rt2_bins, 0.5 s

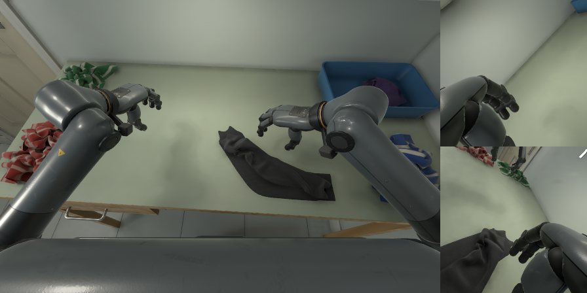R 415 -155 897, 4 5 -100, 60 80 6, 65, tips 17 6 123, 27 87 124, 6 87 125, -16 87 121. L 468 198 932, 15 -6 -99, -93 34 -16, 54, tips 17 -11 123, 27 -82 125, 6 -82 124, -16 -82 121. Base. Head 0 60. Camera 116 0 1371, 50 0 -87, 0 -100 0

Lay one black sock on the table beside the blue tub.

0 155 194 112 119 135 86 83 128 128 128 128 128 128 128 128 128 128 128 128 128 128 128 128 128 128 111 128 128 128 128 128 128 128 128 128 128 128 128 128 128 128 128 128
